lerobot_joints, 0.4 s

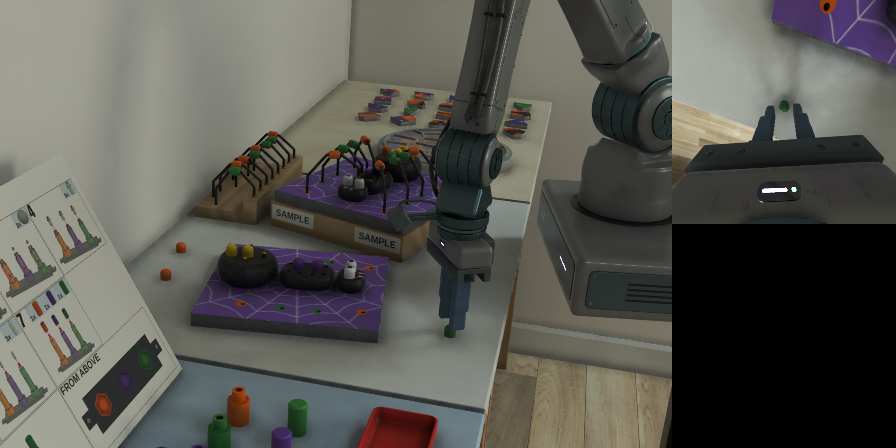R joints -30 33 15 130 -23 20 46, 338 258 832, 0 0 -100, 32 -95 0, 26. Torso joints 520. Base. Camera 465 1450 1419, 3 -93 -36, -100 -5 5
{"j1.pos": -29.8, "j2.pos": 32.5, "j3.pos": 14.9, "j4.pos": 129.7, "j5.pos": -23.4, "j6.pos": 20.3, "j7.pos": 46.0, "grip.pos": 24, "t1.pos": 520.5, "forward.pos": 0.0, "left.pos": 0.0, "turn_left.pos": 0.0}

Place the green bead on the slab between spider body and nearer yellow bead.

{"j1.pos": -31.5, "j2.pos": 34.9, "j3.pos": 12.9, "j4.pos": 129.5, "j5.pos": -24.5, "j6.pos": 17.8, "j7.pos": 47.1, "grip.pos": 24, "t1.pos": 520.5, "forward.pos": 0.0, "left.pos": 0.0, "turn_left.pos": 0.0}
